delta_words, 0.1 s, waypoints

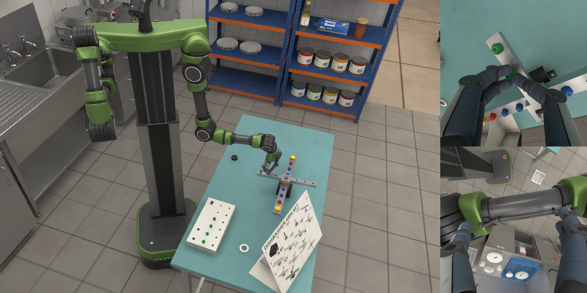R -474 793 1252, 0 100 0, 16 0 -99, 126, tips 0 -75 146, 12 74 147, -12 74 147. L 327 1467 1395, -10 99 -10, 86 14 49, 0, tips 0 6 142, 12 -11 146, -12 -8 145. Base. Camera 2451, 2 68 74, 100 -3 0

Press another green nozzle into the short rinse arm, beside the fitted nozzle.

R right 4 up 1 tipaway 0 L right 1 tipleft 1t500489495i500514494m500512495 B500500500
